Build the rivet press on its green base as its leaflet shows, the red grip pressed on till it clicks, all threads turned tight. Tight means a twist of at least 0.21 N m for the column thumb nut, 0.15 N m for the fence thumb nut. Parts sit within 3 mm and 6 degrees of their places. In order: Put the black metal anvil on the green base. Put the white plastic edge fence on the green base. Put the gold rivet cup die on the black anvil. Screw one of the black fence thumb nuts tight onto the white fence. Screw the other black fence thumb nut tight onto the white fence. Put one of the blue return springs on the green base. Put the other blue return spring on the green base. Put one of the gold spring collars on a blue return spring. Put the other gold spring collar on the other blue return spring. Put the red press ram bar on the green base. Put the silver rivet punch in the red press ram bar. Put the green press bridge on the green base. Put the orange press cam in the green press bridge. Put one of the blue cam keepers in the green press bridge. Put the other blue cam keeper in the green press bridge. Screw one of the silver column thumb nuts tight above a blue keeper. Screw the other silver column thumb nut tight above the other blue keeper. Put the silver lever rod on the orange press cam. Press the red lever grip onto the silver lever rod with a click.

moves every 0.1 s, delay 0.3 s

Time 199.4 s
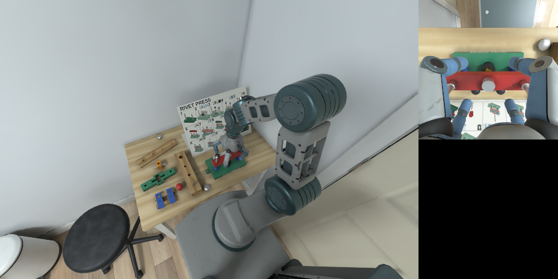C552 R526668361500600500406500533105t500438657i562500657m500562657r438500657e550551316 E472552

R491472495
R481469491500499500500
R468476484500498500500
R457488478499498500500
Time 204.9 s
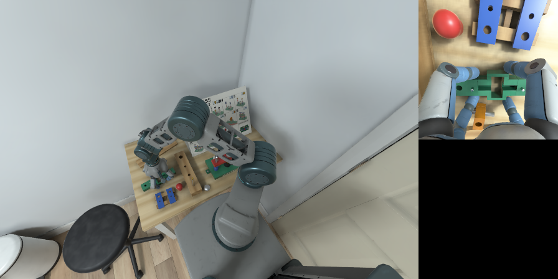C552 R439693344500600500402500521071t500466658i551500657m500556657r460500658e487576331 E472552

Rt500521491i467500489m500464490r534500485
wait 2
R500489500
R502477501
R510463502
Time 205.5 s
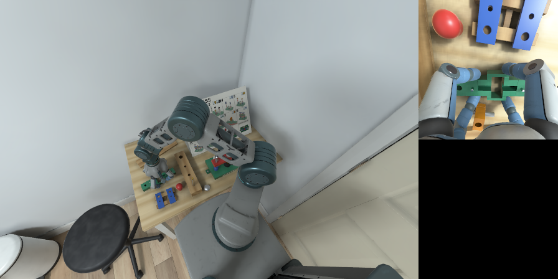C552 R439693344499600500402499521066t500467657i547500657m500552657r464500657e487576331 E472552

R520455504
R531454507500501500500e542474493
R539458509500502499500
R545463510500502499500
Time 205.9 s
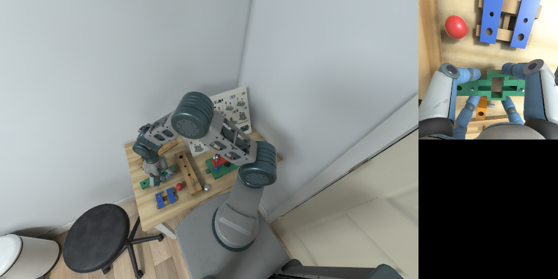C552 R441682345499600500402499521066t500467657i547500657m500552657r464500657e496568330 E472552

R547468510500502500500
R550472511500502500500
R552474511500502500500
R552477512499502499500
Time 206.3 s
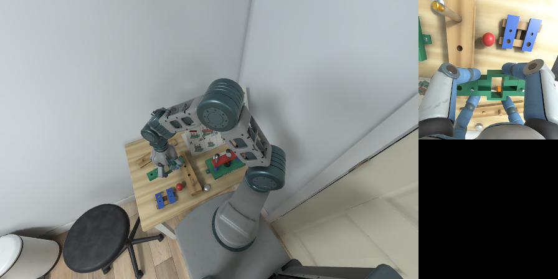C552 R458666348500600501403500523066t500467657i547500657m500552657r464500657e515558326 E472552

R553479512499502499500
R554480513500502500500
R555481512500502500500
R554483512500503499500m499466489
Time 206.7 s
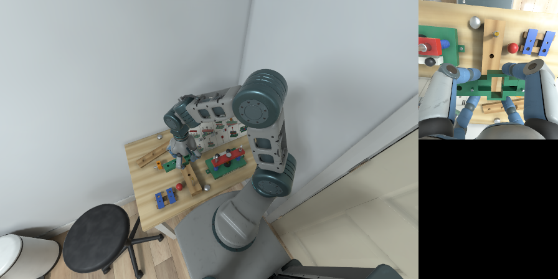C552 R482655353499600500403499526066t500467657i547500657m500552657r464500657e534551320 E472552

R554485512m499466489
R555488513500502500500m499466489
R555492512500502500500m498466490
R551500512m498466490
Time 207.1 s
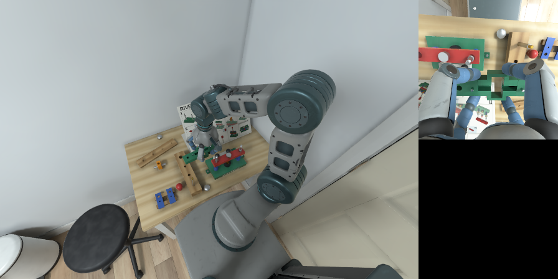C552 R502648357499600500404499529066t500467657i547500657m500552657r464500657e549548311 E472552

R544510510500501499500m498466490
R528517507m498466490
R512518503m498466490
R502512501m498466490
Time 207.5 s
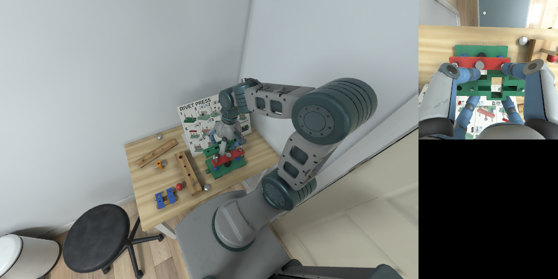C552 R525647362499600500405499531066t500467657i547500657m500552657r464500657e555548306 E472552

Rt500519492m498466490
Rm498466490
Rm498466490
Rm498466490
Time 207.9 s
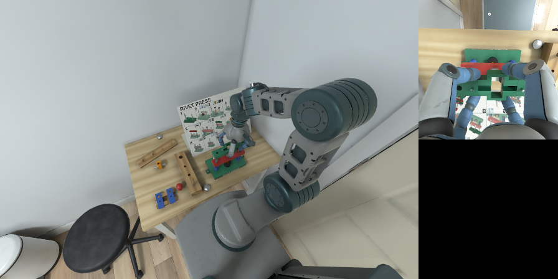C552 R530653363500600500405500531066t500467657i547500657m500552657r464500657e555548308 E472552

R500500500i468499489m498466490
R500501500500501500500i468499489m498466490
R500502499i468499489m498466490
R500502499i468499489m498466490
R500503500i468499489m498466490
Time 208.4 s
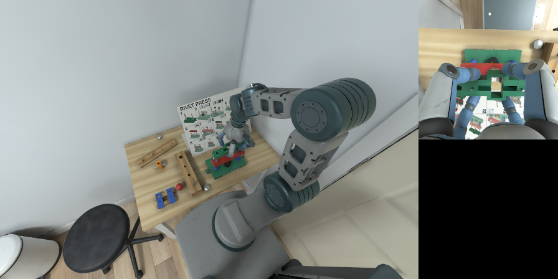C552 R530654363500600500405500532066t500467657i547500657m500552657r464500657e555548308 E472552

R500503500i468499489m497466490r532499486
R500504500i468499489m497466490r532499486
R500503500i468499489m497466490r532499486
R500502500i468499489m497466490r532499486
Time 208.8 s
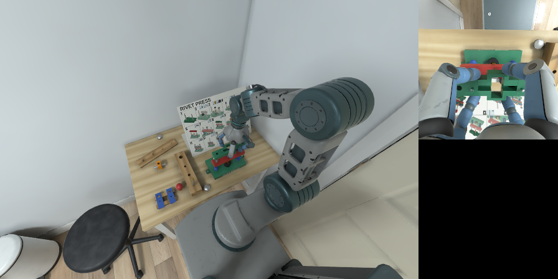C552 R530655363500600500405500532066t500467657i547500657m500552657r464500657e554548309 E472552

Ri468499489m497466490r532499486
Ri468499489m497466490r532499486
Ri468499489m497466490r531499486
Ri468499489m497466490r531499486
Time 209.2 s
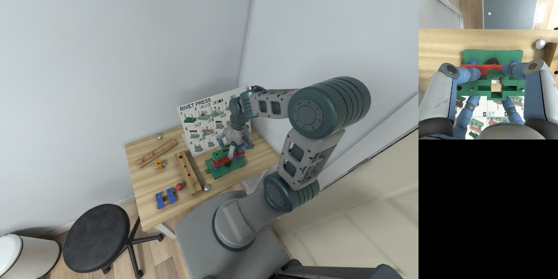C552 R530657363500600500405500532066t500467657i547500657m500552657r464500657e554549310 E472552

R500501500i468499489m497466490r531499486
R500507500i468499489m497466490r531499486
R500513500i468499489m497466490r531499486
R500515500i468499489m497466490r531499486
R500513500i468499489m497466490r531499486
R500507500i468499489m497466490r532499486
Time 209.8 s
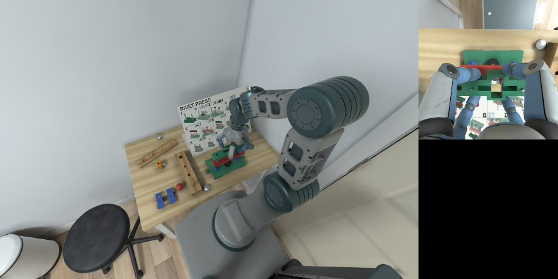C552 R530659363500600500405500532066t500467657i547500657m500552657r464500657e553549312 E472552

R500502499i468499489m497466490r532499486
Ri468499489m497466490r532499486
Ri468499489m497466490r532499486
Ri468499489m496466490r532499486
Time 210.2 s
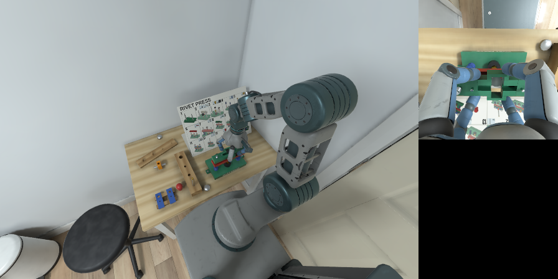C552 R530663363500600500405500532066t500467657i547500657m500552657r464500657e552550314 E472552

R500500500t500510496i483499496m498482496r517499494
Rt500499500i500500499m500499500r501500500
Rt500498500i502500500m500502500r498500500
Rt500496500i504500500m500504500r496500500
Rt500484500i510500500m500510500r487500500
Rt500473500i520500500m500518500r477500499
Rt500480500i514500500m500512500r481500499
Rt500491500i504500500m500503500r490500500
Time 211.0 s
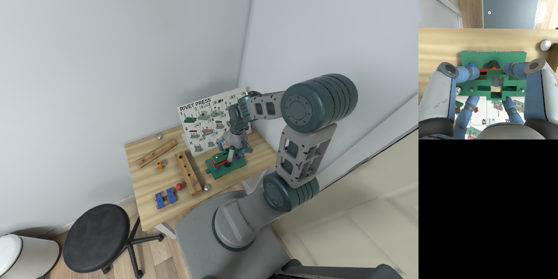C552 R530663363500600500405500532074t500463657i551500657m500556657r460500657e552550314 E472552

Ri494500500m500494500r498500500
Rm500491500
Rm500492500
hold
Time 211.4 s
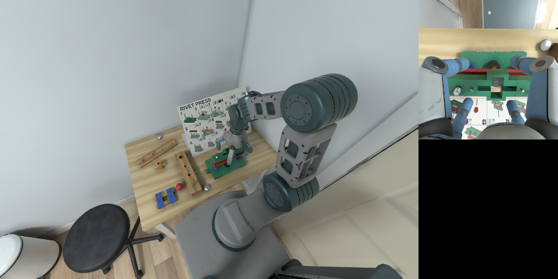C552 R530664363500600500405500532108t500441657i564500657m500568657r441500657e552550314 E472552

R500498500
R500493500
R500488500
R500485500
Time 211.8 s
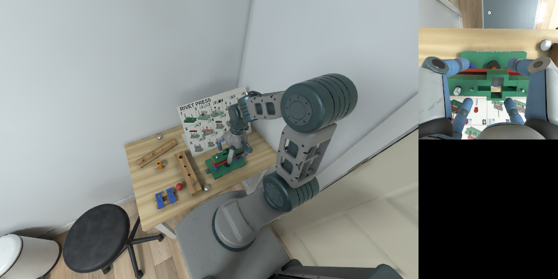C552 R530663363500600500405500532100t500441657i559500657m500560657r441500657e552550314 E472552

R500487500e505501490
hold
hold
hold
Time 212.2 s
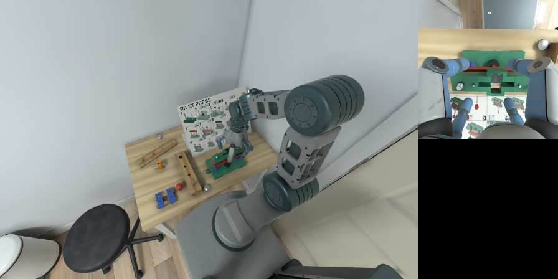C552 R530658363500600500405500532099t500441657i559500657m500559657r441500657e554549310 E472552

hold
R497491500t500506500i494500500m500494500r506500500
R492482500500499500500t500512500i488500500m500488500r512500500
R477479499500497500500t500512500i488500500m500488500r512500500
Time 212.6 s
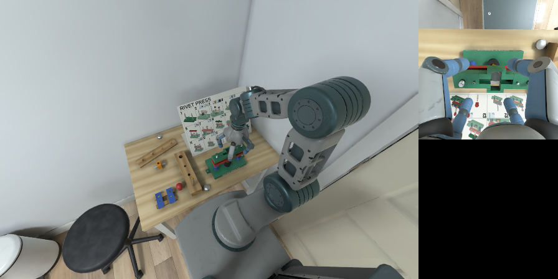C552 R530657363500600500405500532099t500441657i559500657m500559657r441500657e554549310 E472552

R461482499500494500500t500512500i488500500m500488500r512500500
R450490499500491500500t500512500i488500500m500488500r512500500
R446498498500489500500t500512500i488500500m500488500r511500500
R445504498500488500500t500507500i489500500m500489500r511500500
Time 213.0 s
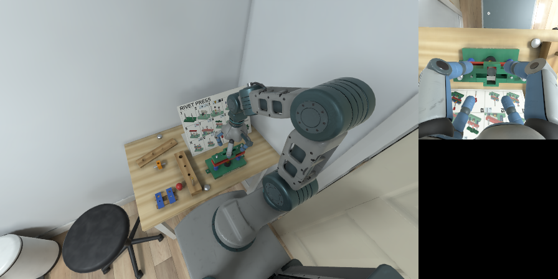C552 R523650363500600501404499529077t500453657i548500657m500548658r452500657e553548309 E472552

R445507498500488500500t500505500i495500500m500495500r504500500
R445509498500488501500t500503500i496500500m500496500r504500500e466508521
R445510498500488501500t500503499i496500499m500495498r504500499e464511519
R447512497500488501500t500509497i485500495m500484495r515500495
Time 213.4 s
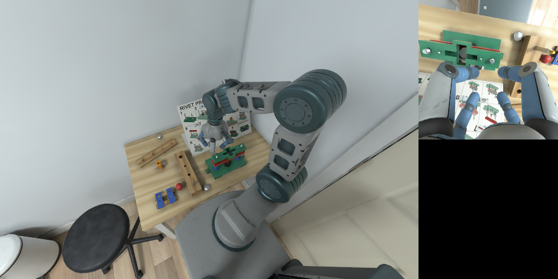C552 R498650362500600501401500512050t500466657i534500657m500534658r465500657e543549318 E472552

R446513498500487500500t500503499i496500499m500495499r504500499
R446514499500487500500t500507498i489500496m500489496r510500496
R446515498500488501500t500495502i507500503m500508503r494500503
R447516498500488501500t500495502i508500503
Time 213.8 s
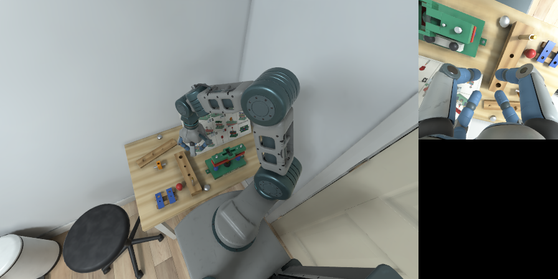C552 R478655362500600500400500496034t500472656i526500655m500525655r473500655e527554327 E472552

R448518499500488501500m500509503
R449521499501488501500
R452525498501489501500
R458529498500491501500r499500500
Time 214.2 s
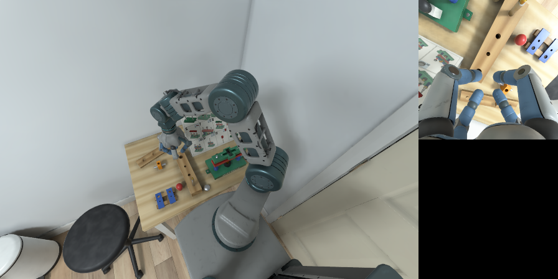C552 R456661361500600500402500478042t500469657i529500657m500530657r470500657e508561334 E472552

R466532499500494500500e467525508
R480529500500497501500e478521506
R492523500501499501500e489514503
R500512501
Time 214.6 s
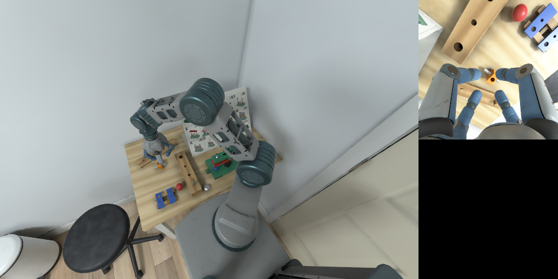C552 R437672361500600499407500464044t500468657i532500658m500532657r468500657e491570338 E472552

hold
hold
hold
hold
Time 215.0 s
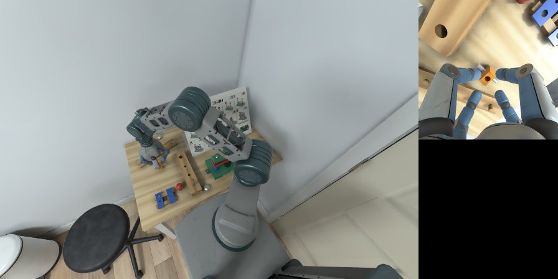C552 R433680361500600500407500462045t500468657i532500658m500532657r468500657e488574339 E472552

R500507500
R500514500
R500517500
R500515500
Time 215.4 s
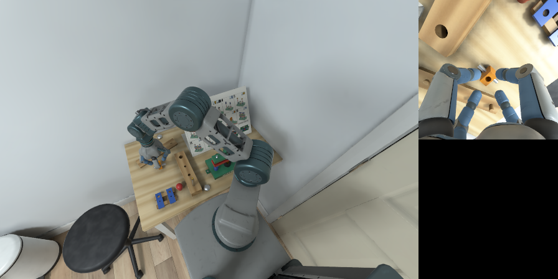C552 R433681361500600500407500462045t500468657i532500658m500532657r468500657e488574339 E472552

R500509500
R500503500
hold
hold
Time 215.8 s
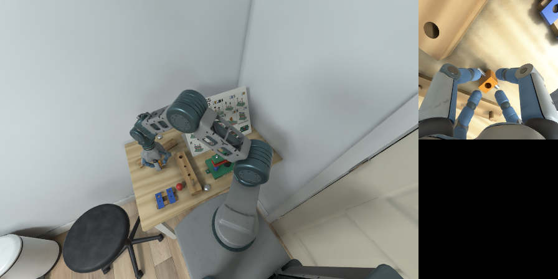C552 R433687361500600500407500462045t500468657i532500658m500532657r468500657e485577340 E472552

Rt500505500i495500500m500495500r505500500
hold
Rt500505500i494500500m500495500r505500500
Rt500505500i494500500m500495500r505500500
Rt500505500i495500500m500495500r505500500
Rt500505500i499500500m500495500r505500500
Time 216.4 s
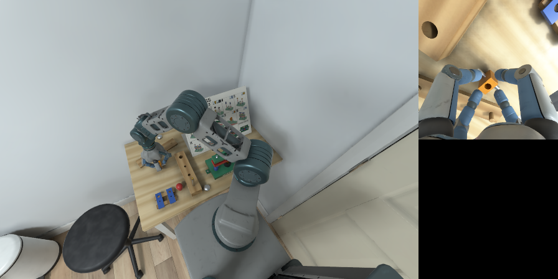C552 R433687361500600500407500462035t500473657i527500658m500527657r473500657e485577340 E472552

Rt500505500m500495500r500500499
Rt500505500m500495500r500500499
Rt500505500m500495500
Rt500500499m500495500
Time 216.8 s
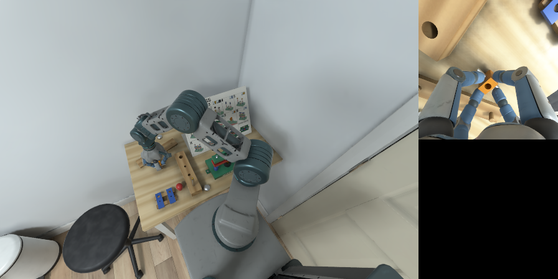C552 R433687361500600500407500462023t500479657i526500658m500522657r475500658e485577340 E472552

Rt500499500m500495500
Rt500504498i493500497m500496497r505500498
Rt500510496i487500494m500490494r512500495
Rt500514494i481500491m500485491r518500492
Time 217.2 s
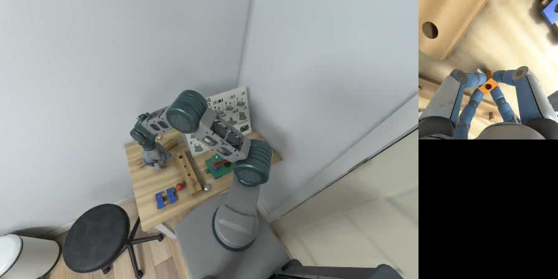C552 R433687361500600500407500462018t500480658i526500658m500517658r474500657e485577340 E472552

Rt500513494i481500491m500484491
hold
hold
R501490500
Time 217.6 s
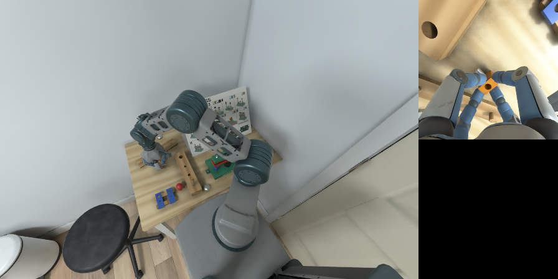C552 R433687361500600500407500462015t500483657i524500657m500516657r476500657e485577340 E472552

R504479500
R515468500
R527462501500499500500
R538462501
R544466501499499499500
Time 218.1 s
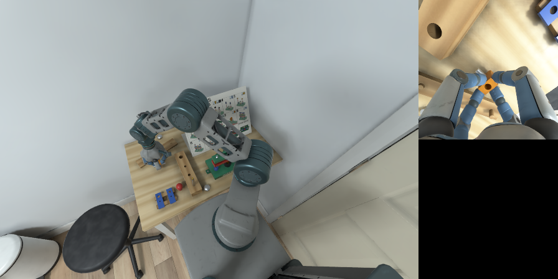C552 R434682361500600500407500462015t500483657i524500657m500516657r476500657e490572338 E472552

R548470501499498499500
R549472501i482499492r517499492
R551475501
R551476501500499499500
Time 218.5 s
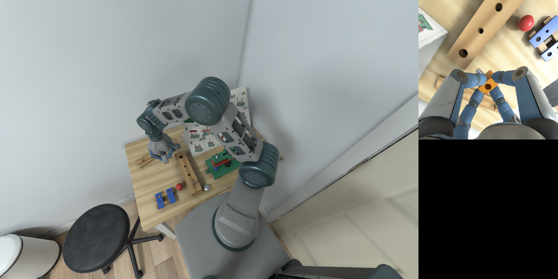C552 R450667361500600500408500461015t500483657i524500657m500516657r476500657e507561334 E472552

R552478501i482499492r517499492
R552479501499498499500i482499492r517499492
R553480501i482499492r517499492
R553480502500499499500i482498492r517498492
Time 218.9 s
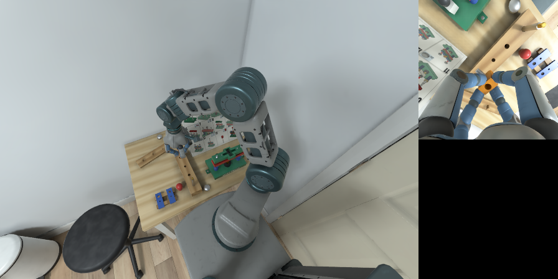C552 R471657361500600501409500459015t500483657i524500657m500516657r476500657e526553327 E472552

R553482501500499499500i482498492r517498492
R553484501i482498492r517498492
R554487502500499499500i482498492r517498492
R554491502500498499500i482498492r517498492
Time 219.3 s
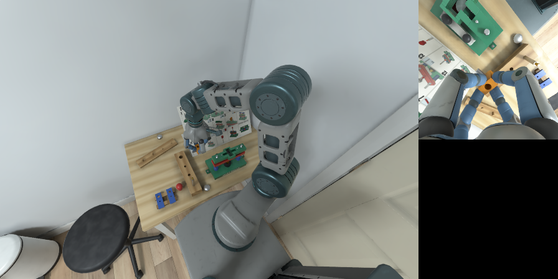C552 R494648361500600500410500457015t500483657i524500657m500516657r476500657e543549317 E472552

R550500501i482498492r517498492
R543509501i482498492r517498492
R527516501i482498492r517498492
R512517500i482498492r517498492
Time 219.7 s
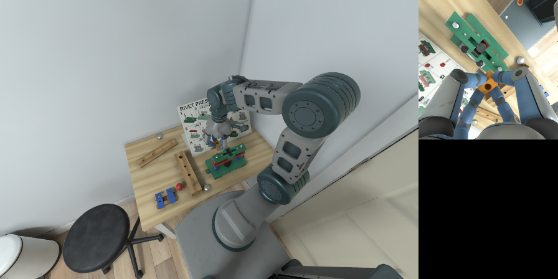C552 R516644362500600500410500455015t500483657i524500657m500516657r476500657e554547307 E472552

R502511500i482498491r517498492
R499504500500500500500i482498491r517498492
Ri482498491r517498492
Ri482498492r517498492
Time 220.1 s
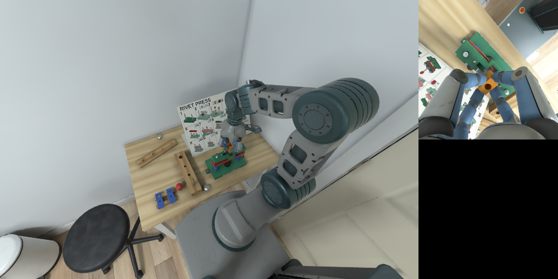C552 R526650362501600500411500455015t500483657i524500657m500516657r476500657e555548307 E472552

Ri482497492r517497492
R500500500i482497492r517497492
R500501500500501500500i482497491r517497492
R501502500i482497491r517497492
R500504500i482497491r517497492
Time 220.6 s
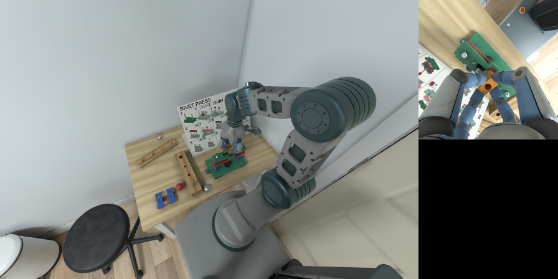C552 R526651362500600500411500455015t500483657i524500657m500516657r476500657e554548308 E472552

R500505500i482497492r517497492
R500505500i482497492r517497492
R500505500i482497492r517497492
R500505500i482497491m500485492r517497492
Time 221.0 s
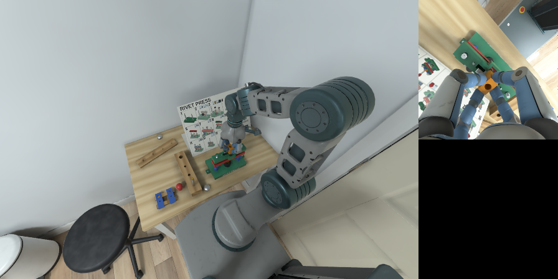C552 R526652362500600500410500456015t500483657i524500657m500516657r476500657e554548309 E472552

R500504500i482497491r517497492
R500504500i482497491r517497492
R500504500i482497491r517497492
R500505500i482497491r517497492
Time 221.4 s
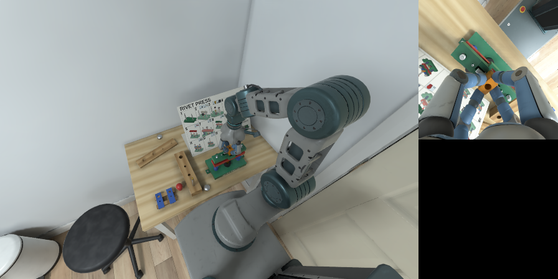C552 R526655362501600500410500456015t500483657i524500657m500516657r476500657e553548310 E472552

R500505499i482497491r517497492
R500505499i482497492r517497492e500503501
R500504500i482497492r517497492e499503502
Ri482497492r517497492e500501501
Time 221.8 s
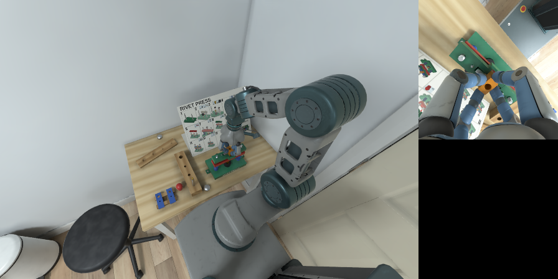C552 R526657362500600500410500456015t500483657i524500657m500516657r476500657e553548311 E472552

Ri482497491r517497492
Ri482497491r517497492
Ri482497491r517497492
Rt500509496i486497494m500489495r513497494
